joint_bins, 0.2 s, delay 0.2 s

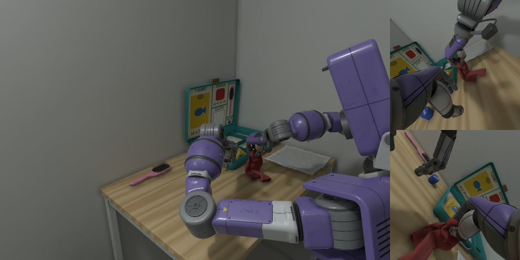R joints 141 23 -97 102 48 -80 59, 634 -26 109, 31 -30 -90, 92 33 21, 4, tips 17 40 122, 21 59 125, 4 59 124, -13 56 122. L joints 110 51 -51 100 92 -71 -11, 583 142 123, 10 -14 -99, -57 81 -17, 39, tips 15 -20 124, 21 -74 125, 4 -74 125, -13 -75 122. Torso joints 248. Base. Camera -159 661 581, 85 -42 -33, -45 -89 -2

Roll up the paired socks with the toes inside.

127 127 122 125 121 135 136 0 128 128 128 128 127 128 128 127 128 128 127 128 129 128 128 128 128 127 128 105 128 128 128 128 128 128 128 128 128 128 128 128 127 128 128 128
